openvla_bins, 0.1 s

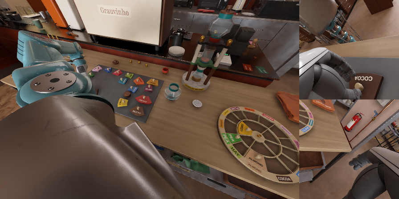R 490 413 80, 0 62 78, 95 -25 20, 96, tips 15 -12 123, 21 106 124, 4 106 125. L -396 -86 661, 0 62 78, -49 -68 54, 25, tips 15 -27 124, 24 -67 125, 7 -67 125. Base. Head 52 52. Camera 522, 0 -62 -78

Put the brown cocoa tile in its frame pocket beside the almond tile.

128 128 128 128 128 128 255 128 128 128 128 128 128 128 128 128 128 130 132 128 128 128 53 128 125 128 128 131 128 128 132 128 128 128 128 128 128
